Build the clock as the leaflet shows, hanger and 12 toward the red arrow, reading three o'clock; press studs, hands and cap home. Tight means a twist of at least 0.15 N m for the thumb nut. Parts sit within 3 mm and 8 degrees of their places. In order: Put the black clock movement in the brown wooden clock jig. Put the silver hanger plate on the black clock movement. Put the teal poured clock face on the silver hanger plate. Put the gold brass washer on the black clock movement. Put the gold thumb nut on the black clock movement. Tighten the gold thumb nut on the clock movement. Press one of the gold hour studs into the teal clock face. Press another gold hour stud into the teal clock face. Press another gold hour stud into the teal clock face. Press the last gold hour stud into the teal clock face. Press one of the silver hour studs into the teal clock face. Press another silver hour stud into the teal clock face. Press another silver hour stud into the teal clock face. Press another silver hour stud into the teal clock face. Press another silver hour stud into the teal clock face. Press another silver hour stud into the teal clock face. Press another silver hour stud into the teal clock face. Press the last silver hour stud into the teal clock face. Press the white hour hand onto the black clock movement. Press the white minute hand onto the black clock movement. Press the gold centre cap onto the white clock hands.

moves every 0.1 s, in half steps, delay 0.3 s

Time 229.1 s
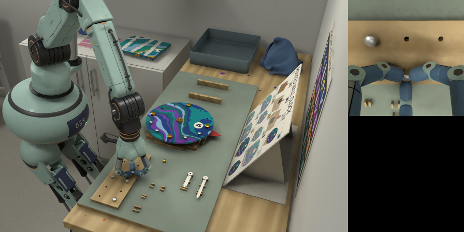C536 R469705455500600500578500563009t500488633i511507633m489506633e434579503

Rm503499497
hold
hold
hold
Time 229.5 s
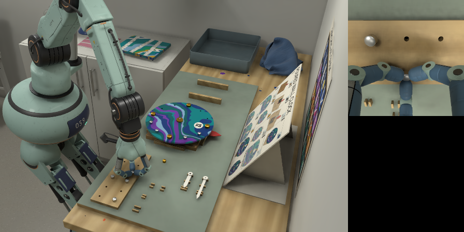C536 R469705455500600500578500563007t500489632i511506632m490506632e434579503

R500492500
R499482501m502498499
R500468506
R503458511
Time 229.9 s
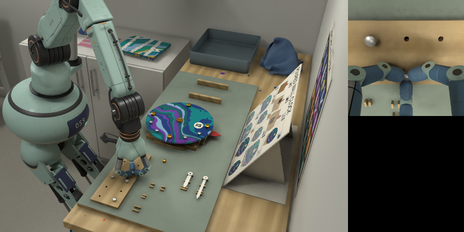C536 R469705455500600500578500563007t500489632i511506632m490506632e434579504

R509456531
R514460555
R520472577
R523486589
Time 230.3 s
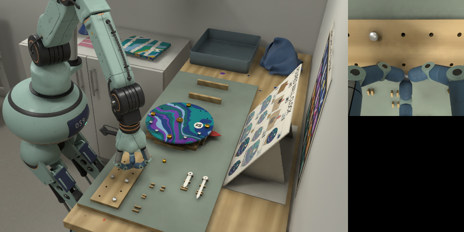C536 R470696458500600500578500563007t500489632i510506632m490506632e432574509

R526494594
R526498597
R526500600
R526500600t500503498m503498498
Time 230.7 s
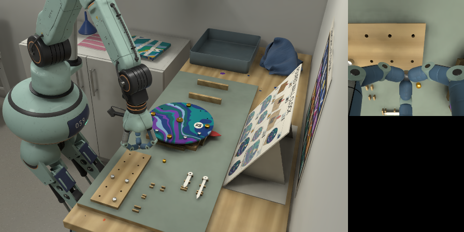C536 R474692474500600499578500563007t500489632i510506632m490506632e431569517

R526500600503500500500
R526500600
R526500600i495497497
R524500599t500504498m504498497
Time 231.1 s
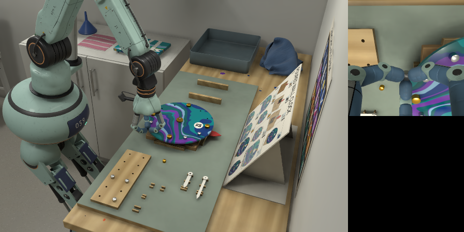C536 R480692498500600499578500563007t500489632i510506632m490506632e431565529

R524500593
R521500587
R518500573t500503498
R516498561
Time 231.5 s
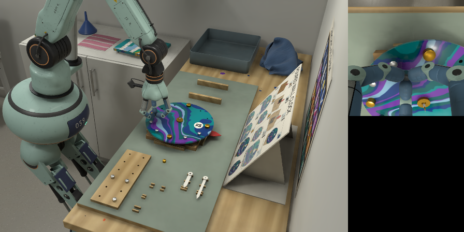C536 R486692520500600499578500563006t500489632i510506632m490506632e432563537

R512500545i496497497m503498498
R508500532t500502499i497498498m502499499
R505500518
hold
